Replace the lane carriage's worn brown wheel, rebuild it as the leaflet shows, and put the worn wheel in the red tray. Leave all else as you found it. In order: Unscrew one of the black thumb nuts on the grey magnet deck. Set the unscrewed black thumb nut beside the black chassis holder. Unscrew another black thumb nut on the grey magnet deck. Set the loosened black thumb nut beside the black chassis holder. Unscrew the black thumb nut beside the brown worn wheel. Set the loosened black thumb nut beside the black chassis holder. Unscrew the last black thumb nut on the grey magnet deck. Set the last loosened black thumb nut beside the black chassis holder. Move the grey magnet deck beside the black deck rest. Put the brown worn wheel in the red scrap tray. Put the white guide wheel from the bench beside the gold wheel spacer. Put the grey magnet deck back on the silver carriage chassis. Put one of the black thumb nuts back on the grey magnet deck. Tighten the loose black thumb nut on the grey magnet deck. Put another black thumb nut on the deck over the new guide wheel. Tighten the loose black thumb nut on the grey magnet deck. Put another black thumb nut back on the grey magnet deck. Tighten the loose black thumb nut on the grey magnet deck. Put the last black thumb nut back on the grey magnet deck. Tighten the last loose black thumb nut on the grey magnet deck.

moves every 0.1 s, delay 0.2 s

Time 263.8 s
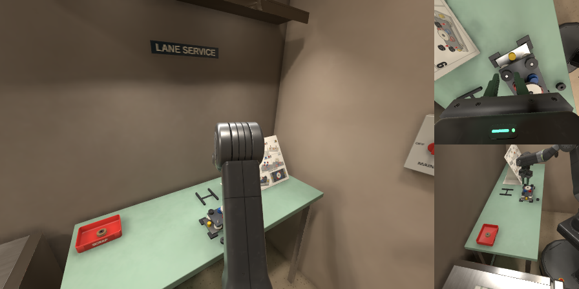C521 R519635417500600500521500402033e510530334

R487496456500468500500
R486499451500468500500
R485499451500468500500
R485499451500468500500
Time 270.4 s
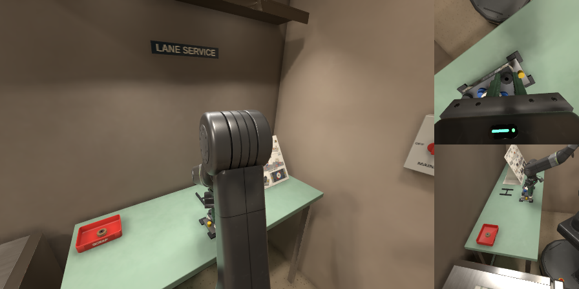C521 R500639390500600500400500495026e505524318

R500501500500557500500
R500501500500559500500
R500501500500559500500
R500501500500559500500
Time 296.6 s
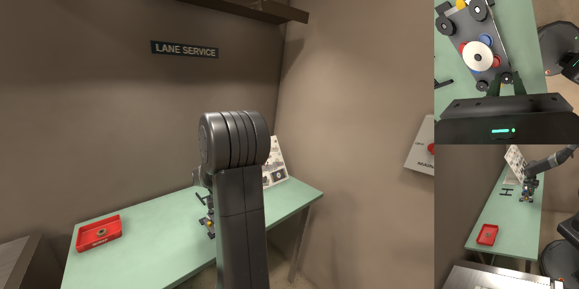C521 R500641390500600500527500404025e505524318

hold
hold
hold
hold
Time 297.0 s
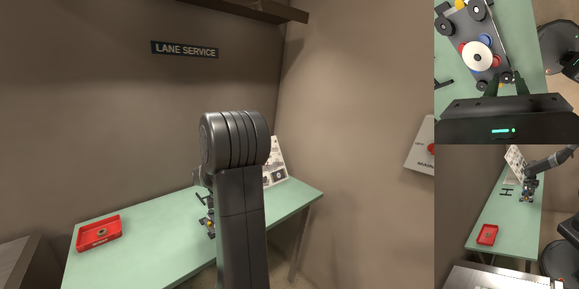C521 R500640391500600500526500403033e505524318

hold
R501492500
R501484500500498500540
R503478501500488500540
R506477503500477500540
R509479505500465499540
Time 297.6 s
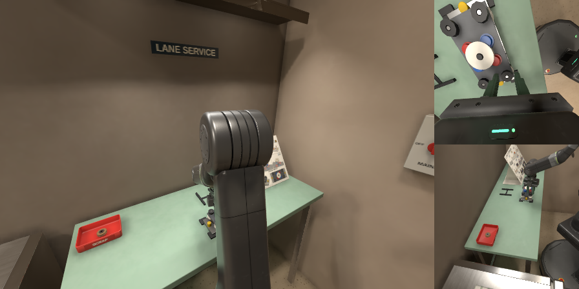C521 R501636391500600500529500404033e506523315

R511482506500456499540
R512483508500453500540
R512484508500452500533
R512484507500452500500
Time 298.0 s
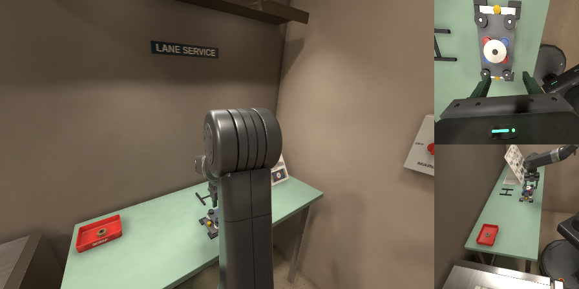C521 R504627393500600500576500435088e508522313

R511484507500452500500
R512484507500451499500
R511485508501453499500
R509487506501462500500
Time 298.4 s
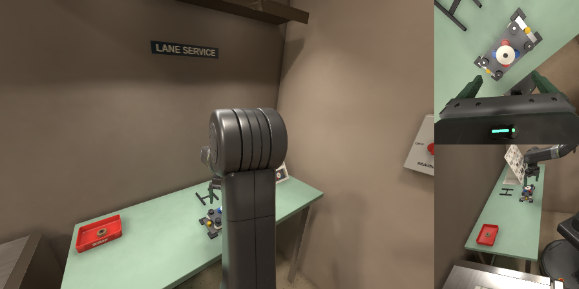C521 R509620397500600500600500502110e510522313

R507491503500473500500
R503495502500486500500
R501499500500495500500
hold
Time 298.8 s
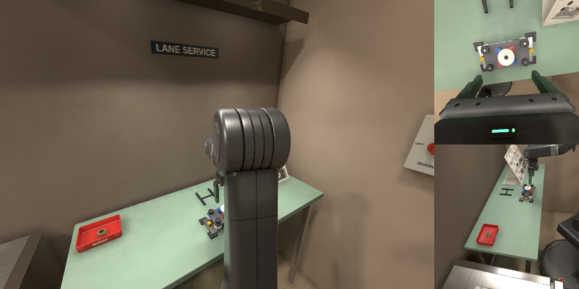C521 R513616400500600501586500551110e510522313

hold
hold
hold
hold
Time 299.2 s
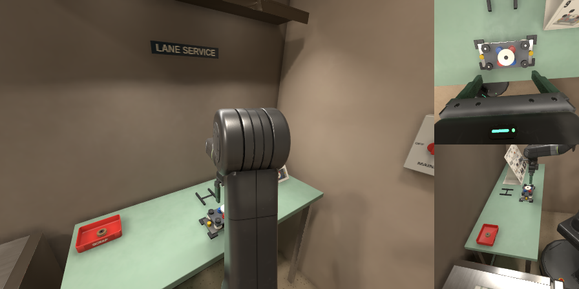C521 R513616400500600500585500552110e510522313

hold
hold
hold
hold
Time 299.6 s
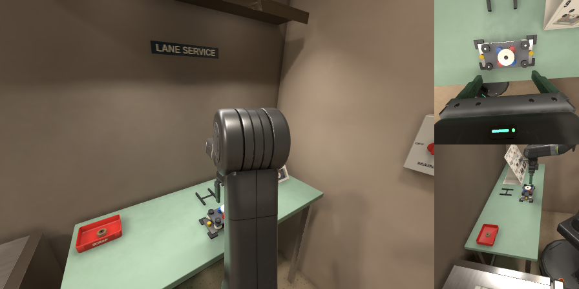C521 R513616400500600500585500552110e511522313

hold
hold
hold
hold
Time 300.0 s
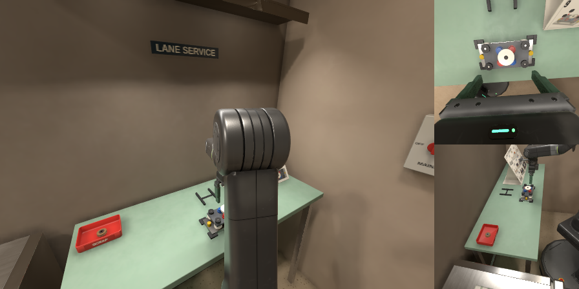C521 R513616400500600500585500552110e511522313

done
